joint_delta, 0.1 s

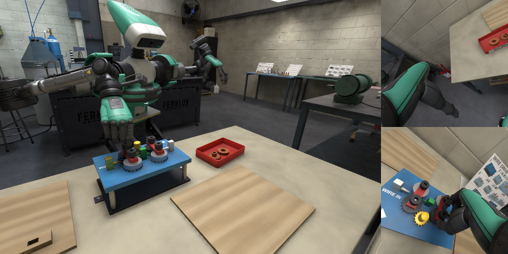R joints 139 103 -118 133 62 -85 56, 410 -398 135, -1 0 -100, 90 -44 -1, 18, tips 15 24 124, 15 70 125, 6 44 68, -10 40 61, -22 40 55. L joints 91 77 -45 139 85 -97 57, 378 228 252, 1 0 -100, -100 0 -1, 96, tips 15 12 123, 21 -106 124, 4 -106 125, -13 -107 122, -28 -104 102. Torso joints 226. Base. Camera 822 -708 383, -49 79 -36, 84 54 3

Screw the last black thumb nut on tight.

R526562497451633606150501t500500500i500499500m500501501r500500502l501500504 L499500499500498501500500 T501 B500500500
